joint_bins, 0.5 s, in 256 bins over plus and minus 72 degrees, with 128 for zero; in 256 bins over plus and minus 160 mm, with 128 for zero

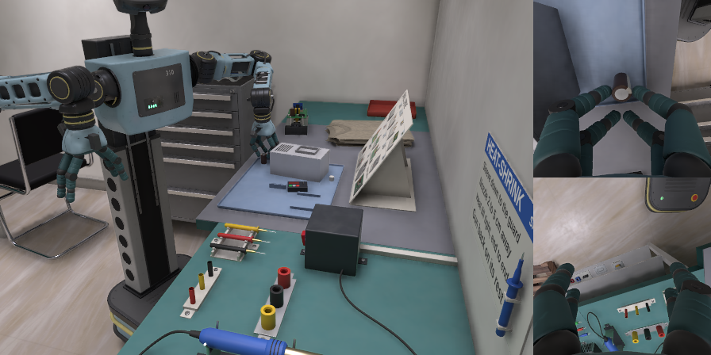R joints 14 99 -3 112 -77 97 111, 379 -425 219, 0 0 -100, 0 100 0, 112, tips 19 -66 131, 19 66 131, -19 66 131, -19 -66 131. L joints 67 84 -87 139 71 -86 67, 304 304 43, -4 14 -99, -98 -18 1, 24, tips 18 20 131, 19 -20 131, -19 -9 131, -19 9 131. Torso joints 661. Base. Camera 1188 -839 602, -55 72 -42, 80 60 -2

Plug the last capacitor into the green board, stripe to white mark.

128 128 128 128 128 128 128 255 128 128 128 128 128 128 128 128 128 128 128 128 128 128 128 128 128 128 128 0 128 114 123 128 149 120 128 149 118 128 107 118 128 128 128 128
